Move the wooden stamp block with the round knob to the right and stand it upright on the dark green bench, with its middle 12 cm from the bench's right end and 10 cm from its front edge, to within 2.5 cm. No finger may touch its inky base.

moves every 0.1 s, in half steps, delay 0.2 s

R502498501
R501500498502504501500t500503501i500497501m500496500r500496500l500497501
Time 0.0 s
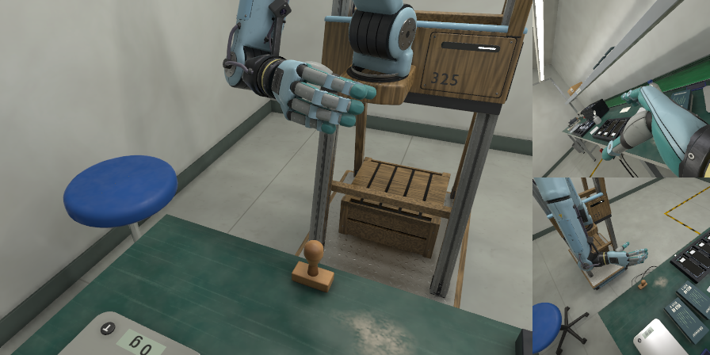C533 R530547370590515459465469411096t515488623i521606624m504606625r487607622l472604602e523467447

R498502495504512500500t500507501i500493501m500493500r500493500l500495503
R496506489509522500500t500510501i500490501m500490500r500490500l500493504
R495510484513530497500t500511500i500489500m500489500r500490500l500494503
R493514478514536498500t500508500m500495500r500494500
R491516478517540497500t500510501i500495501m500497500r500494500l501495502
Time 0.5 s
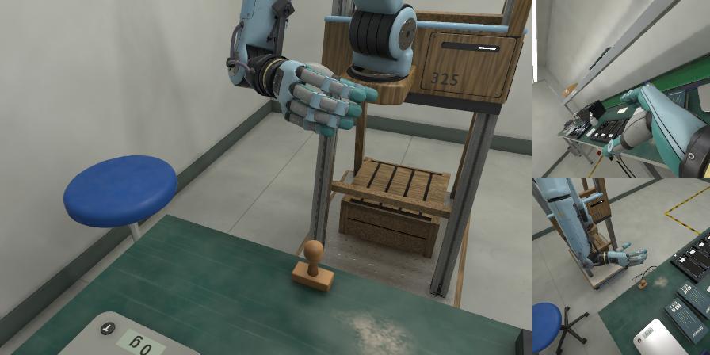C533 R529548369587517453458472414086t515496624i521597626m504598625r488598622l472599605e525466448

R492516476519542498500t500502500i500499500m500499500r500499500l500502499
R494518477519544498500t500502500i500498500m500495500r500497500l501500500
R494520477519544498500t500511500i500494500m500497500r500498500l500498501
R494520477519544498500t499500500i500501500m500499500r500498500l500496502
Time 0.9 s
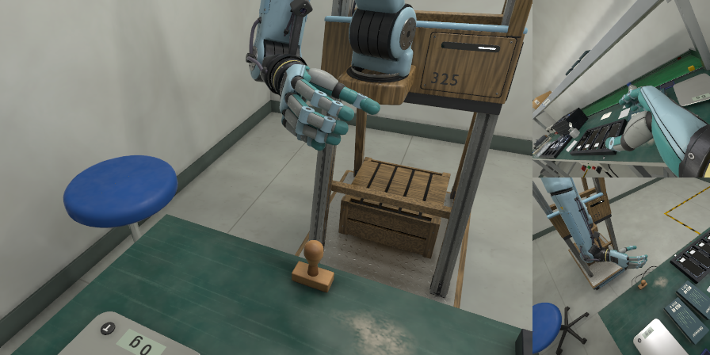C533 R527552364573521435438481424072t515505625i521591626m504593625r488592622l472595607e531463449

R494520477519544498500t500502500i500499500m500499500
R493522478519544498500t500494500i500502500
R495524479519544498500
R494526481519544498500
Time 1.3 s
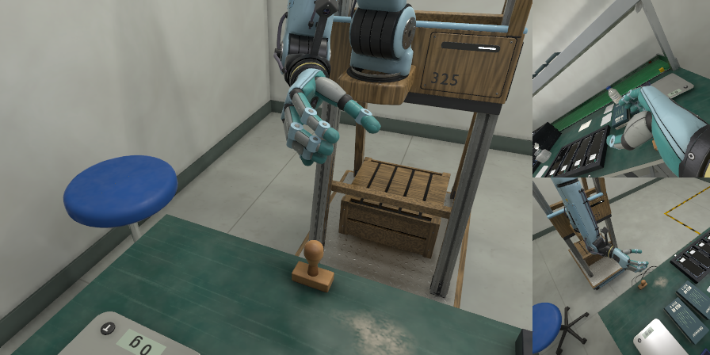C533 R525556359554528421420490441067t515508625i521589626m504590625r488590622l472592608e538460449

R496526482519542498500
R497530485519542498500
R496530489519542498500
R499532493519544498500
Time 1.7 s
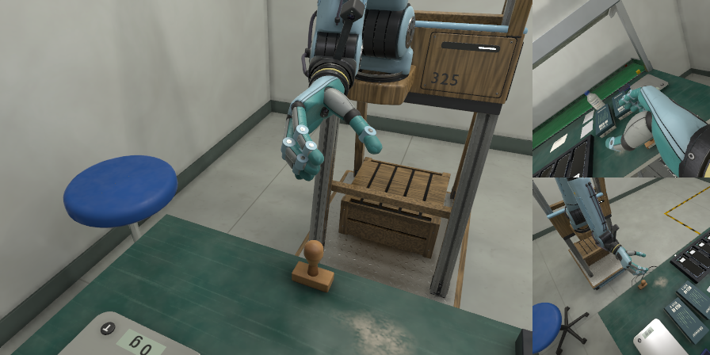C533 R522560355536535414408496461070t515505625i521589626m504590625r488590622l472592608e544460447

R499532497519544498500
R501534503519544498500
R503534508519544498500
R504532513519544498500
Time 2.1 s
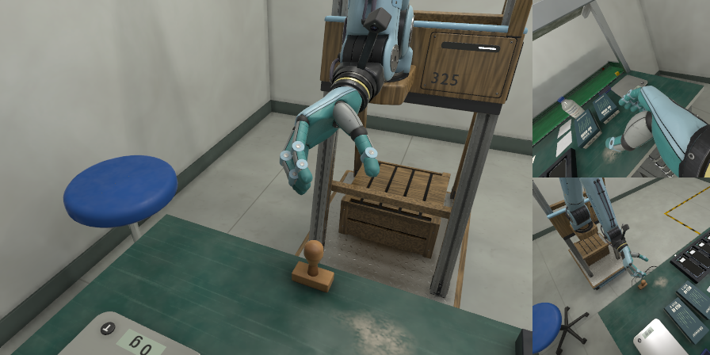C533 R521567354511546412401502488070t515505625i521589626m504590625r488590622l472592608e552460442

R505530516519544498500
R505528521519544498500
R507526522518542500500
R509522522518540500500
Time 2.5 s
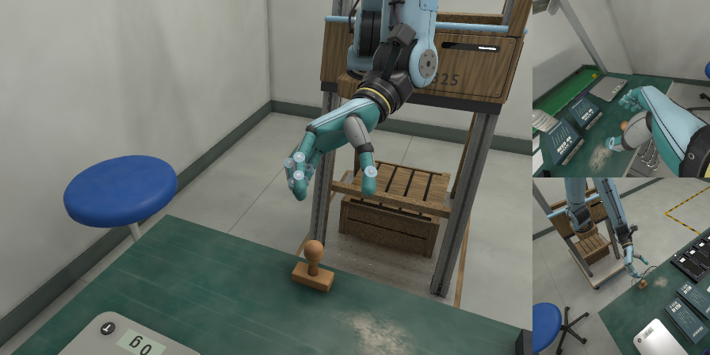C533 R520574356489556418401503515070t515505625i521589626m504590625r488590622l472592608e559462437

R510520521516536499500
R509514518514530498500
R506510514510522498500
R503504508
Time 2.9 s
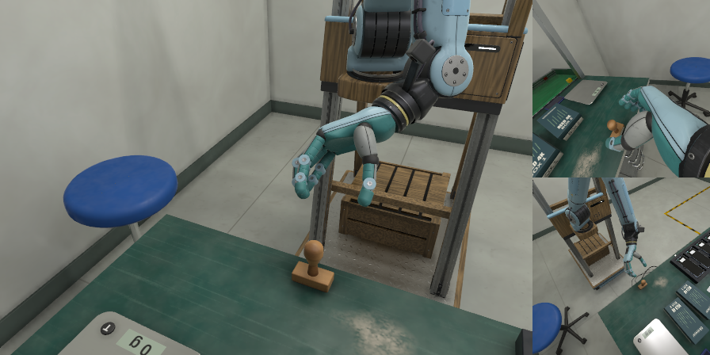C533 R521578360473563427407501536070t515505625i521589626m504590625r488590622l472592608e563464434

R500500504502506501500
hold
hold
hold
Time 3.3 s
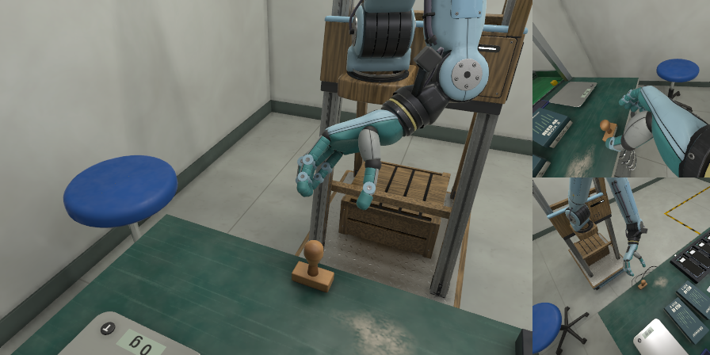C533 R522580362466566433411500545070t515505625i521589626m504590625r488590622l472592608e564465432

hold
hold
R501496503
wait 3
R490516488m500498500r500498500l500498501
R480534474t500502500i500497500m500495500r500495500l500495501
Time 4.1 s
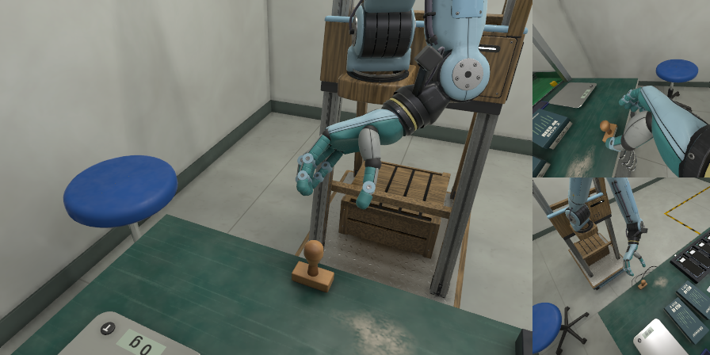C533 R522579362466566433411500545070t515505625i521589626m504590625r488590622l472592608e564465432

R471552460
R469554455m500495500r500495500l500495500
R473550457t500502500i500497500m500495500r500495500l500496500
R478540464t500502500m500495500r500495500l500496500
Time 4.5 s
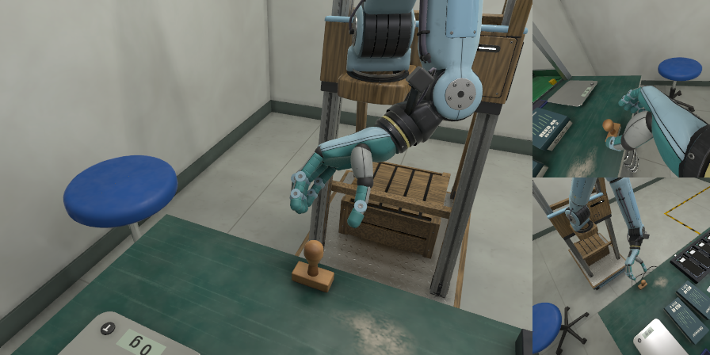C533 R518586357466566433411500545065t515506625i521587626m504585625r488586622l472587609e563469426

R486526475503500499500t500503500i500497500m500495500r500495500l500495500
R492516485i500497500m500495500r500495500
R496506491500498500500t500503500i500496500m500495500r500495500l500496500
Rt500503500i500496500m500495500r500495500l500495500
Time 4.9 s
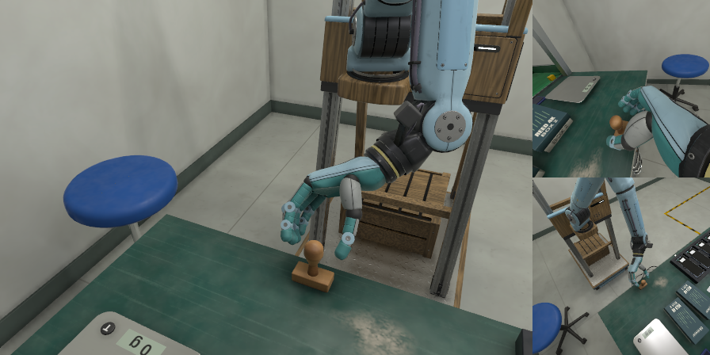C533 R514593351466567434411500545057t515509625i521584626m504579625r488579622l472580609e560477417

Rt500503500i500496500m500495500r500495500l500495500
Rt500503500i500495500m500495500r500495500l500495500
Rt500504500i500494500m500495500r500495500l500495500
Rt500505500i500494500m500495500r500495500l500495500
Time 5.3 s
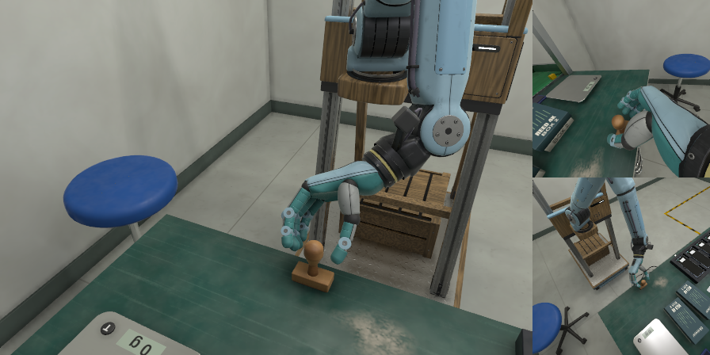C533 R513594350467567433411500545050t515512625i521579626m504573625r488574622l472575609e560477416

Rt500505500i500494500m500495500r500495500l500495500
Rt500506500i500493500m500495500r500495500l500495500
Rt500506500i500493500m500495500r500495500l500495500
Rt500506500i500493500m500495500r500495500l500495500
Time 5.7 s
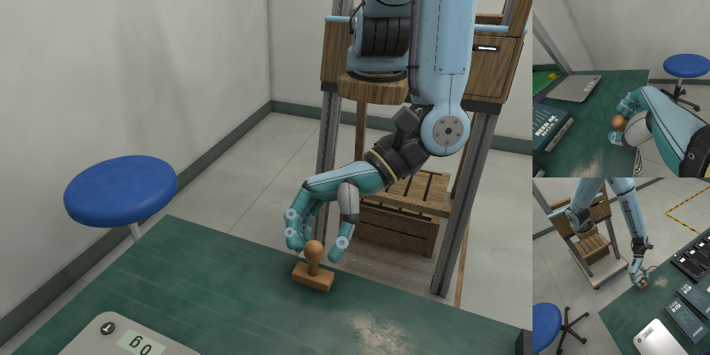C533 R514594350467567433410500545036t515518625i521571626m504566625r488567622l472569609e560477416

Rt500507500i500493500m500495500r500495500l500494500
Rt500507500i500493500m500495500r500495500l500494500
Rt500507500i500493500m500497500r500495500l500494500
Rt500502499i500493499m500499499r500495500l500494500
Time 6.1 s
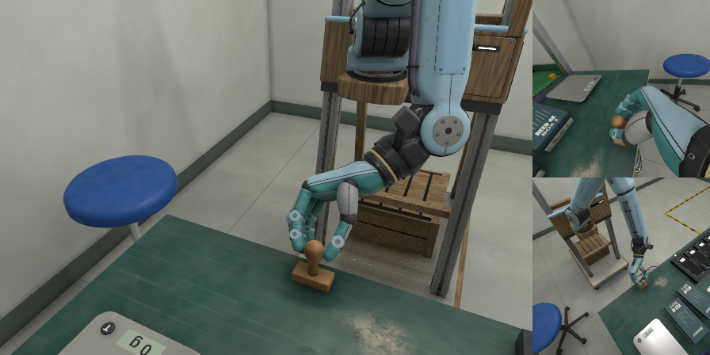C533 R514594350467567433410500545024t515524625i521563626m504562626r488562622l472563609e560477416

Rt500508498i500496498m500497498r500495500
Rt501515496i500494497m500495498
Rt501520495i499493497
R501496503t501516497
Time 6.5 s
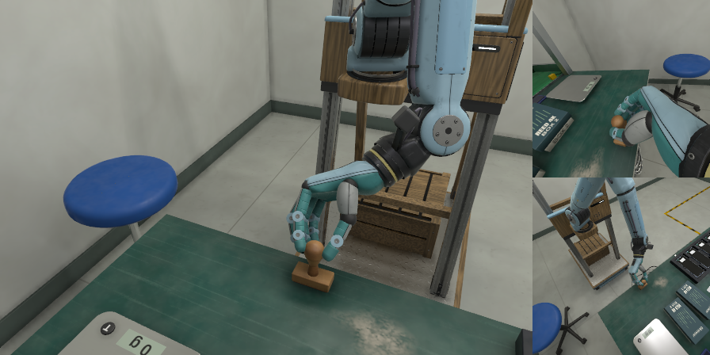C533 R514594350467567433410500545021t515525625i521560626m504561625r488555622l472556609e560477416

R496484503t501514497
R489472504m500494498
R466458505500502500500
R442452509
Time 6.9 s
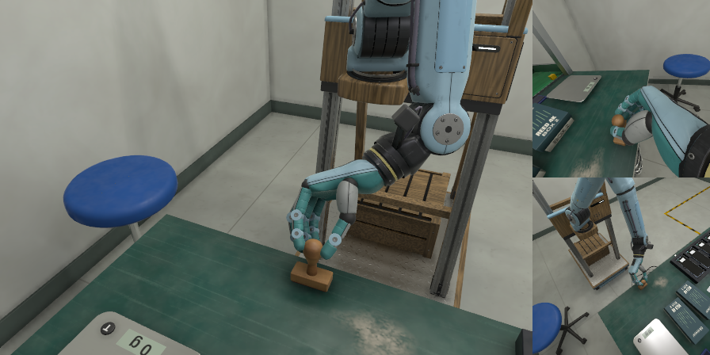C533 R513592350467567433410500545020t515526625i521561626m504562626r488554622l472556609e560476418

R413454512500504500500
R394462514
R381476514500504500500
R378488514
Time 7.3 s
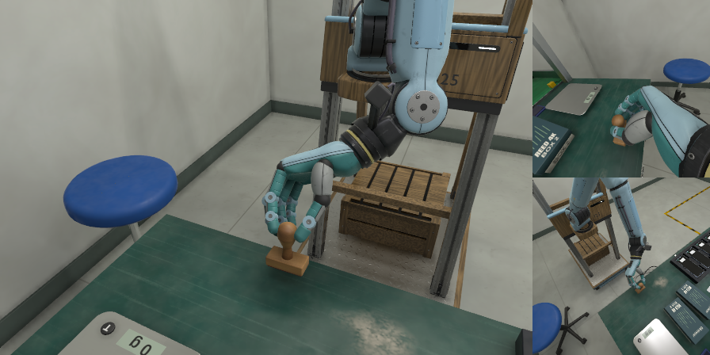C533 R500584352465567434411500546020t515526625i521561626m503561626r488554622l472556609e555472423

R377502516
R382514516500502500500t501514496i500491497
R396528515499504502500t501516495i500490497m501494497
R418536512t501518495i500489497m501493497
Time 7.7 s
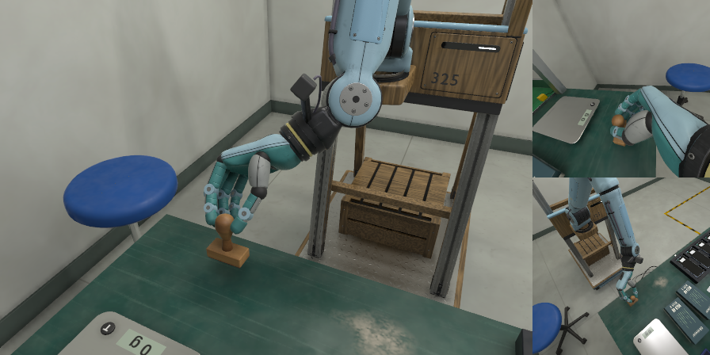C533 R481584354465567434412500547020t515526625i521561626m503561626r488554622l472556609e548472424

R449538508t501519495
R472530506i499489496
R492518503
R499506502
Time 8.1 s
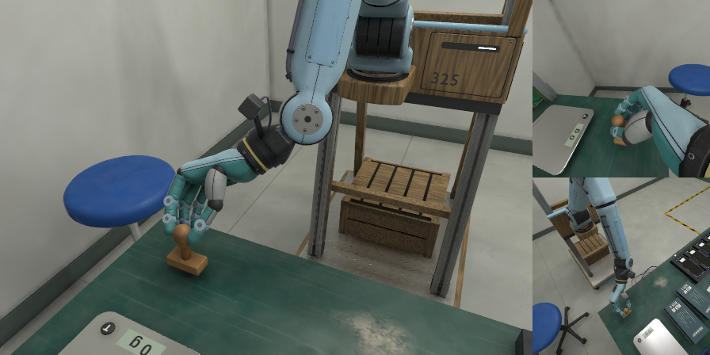C533 R467591356464567435413500549019t515527625i521561626m504561626r488554622l472556609e539479420

hold
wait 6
R502498501
R503502499
R503508499
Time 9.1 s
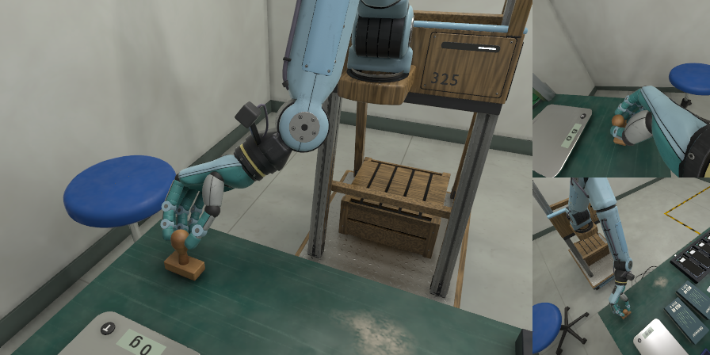C533 R466592356463566435413500549019t515527625i521561626m504561626r488554622l472556609e538480419

R502510501
R502508501
hold
R502496501
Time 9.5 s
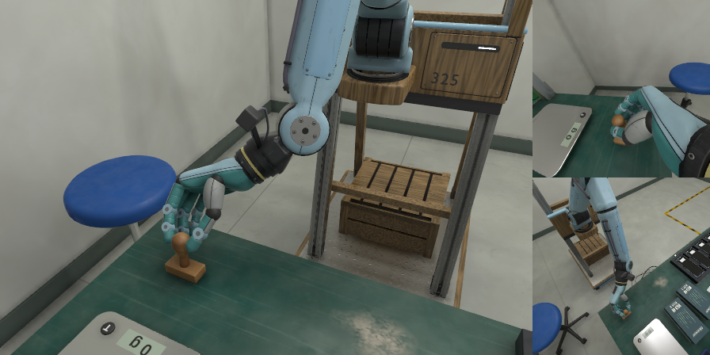C533 R466594356463566435413499549019t515527625i521561626m504561626r488554622l472556609e538481418

hold
hold
hold
hold
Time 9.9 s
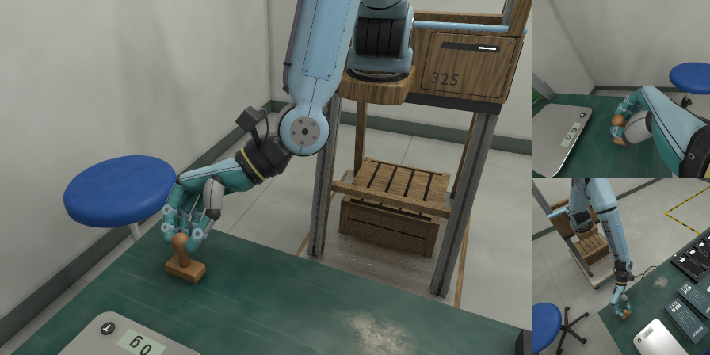C533 R466593356463566435413500549019t515527625i521561626m504561626r488554622l472556609e538480418

hold
R501496503t500509498i500494499m500496499
R503496504t501500500i500499500m500499500
Rt500499500i500501500m500501500r500501500l500501500
R503496504
Rt500500499i500501500m500501500r500502500l500502500
R502494505t500499500i500501500m500501500r500502500l500502500
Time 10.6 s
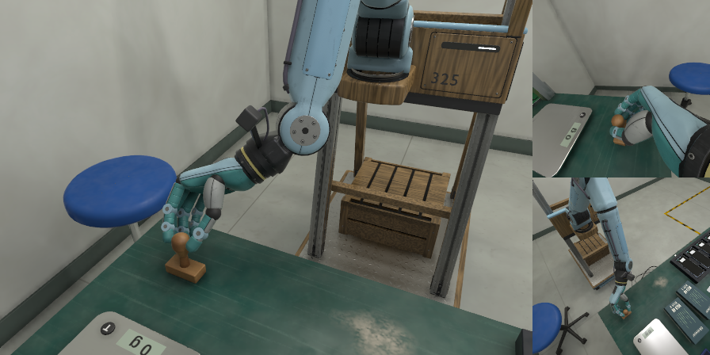C533 R467593356463566435413500549023t516525625i521562626m504562626r488555622l472556609e538480418

R506486510t500496499i500505499m500506499r500506500l500506500
R511476519t500493500i500509499m500510499r500508499l500509500
R519454534t500492500i500511500m500512500r500513500l500515500
R525432548t500491500i500512500m500511500r500517500l501518500
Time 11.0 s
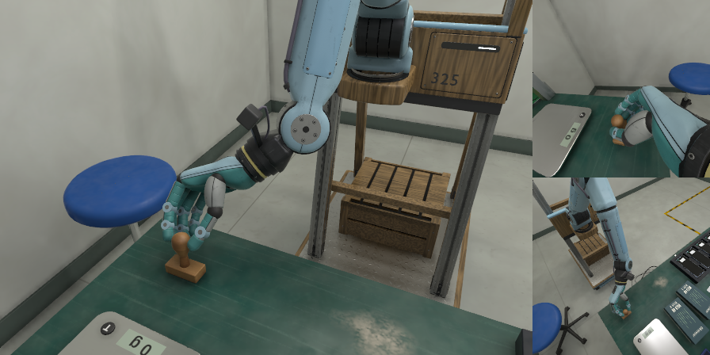C533 R467592357463566435413500549028t516523624i521565625m504566626r488559622l472560609e539479420

R531406558t500491500i500511500m500510500l501514500
R534394562t500490500i500511500m500510500r500515500l501514500
R531388558t500489500i500511500m500511500r500514500l500513499
R527394549t500488500i500511500m501511500r500515500l500513498
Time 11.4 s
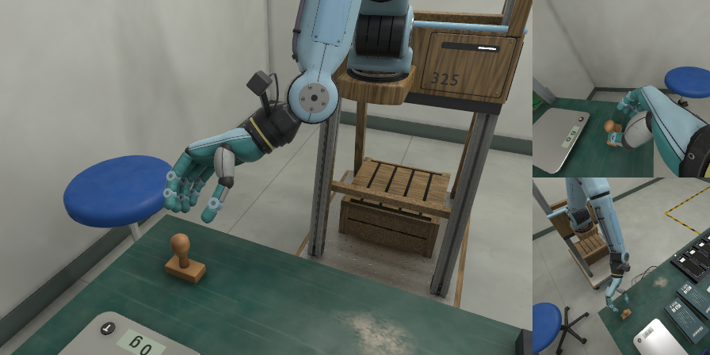C533 R471582364463566435413500549050t515514624i521578625m504578626r488575622l472578610e542471428

R519416534t500488500i500511500m501511500r500514500l500511497
R511444522t500488500i500511500m500511500r500512500l500509496
R505472512t500489499i500511500m500511500r500512500l500508496
Rt500492498m500511499r500510500l499508496
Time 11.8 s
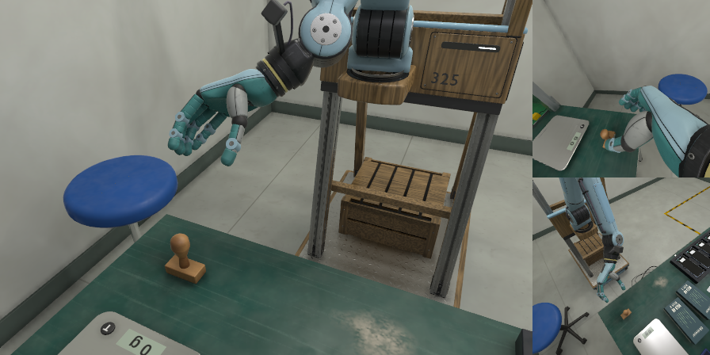C533 R476563373464566435413500548081t515498625i521594626m504593626r488594622l473595607e551458448

Ri500506499r500507500
hold
Rt500499500
hold
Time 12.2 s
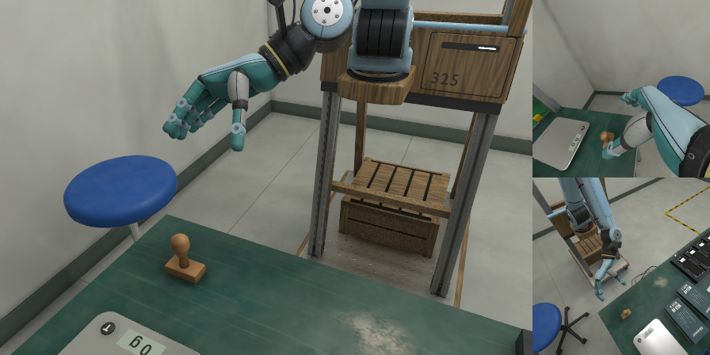C533 R476561374464566435413500549096t515489623i521604625m504605625r487606622l472604602e551457449

hold
hold
R501498503
hold
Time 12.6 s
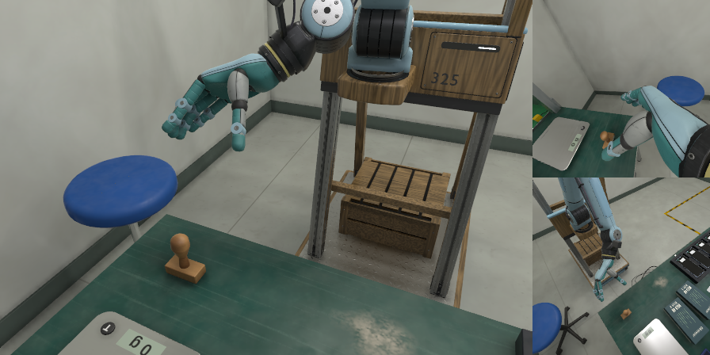C533 R476561374463566435413500549096t515488623i521605625m504606625r487607622l472604602e551457449

hold
hold
hold
hold
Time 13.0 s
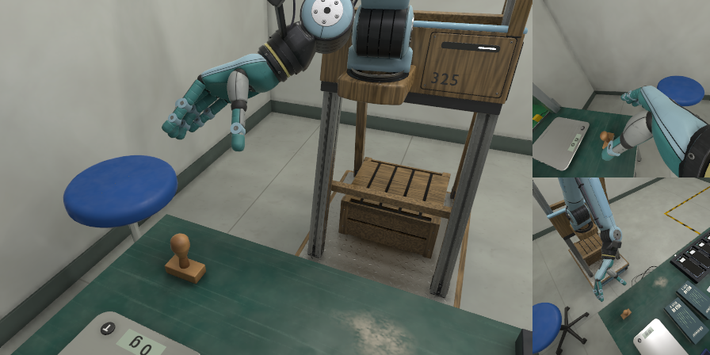C533 R476561374463566435413500549096t515488623i521605625m504606625r487607622l472604602e551457449

hold
hold
hold
hold
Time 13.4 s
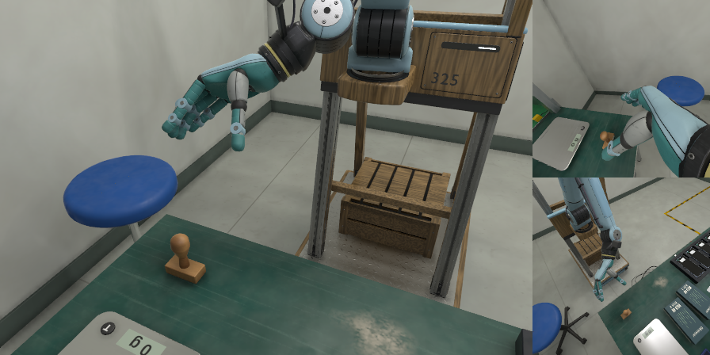C533 R476561374463566435413500549096t515488623i521605625m504606625r487607622l472604602e551457449

done
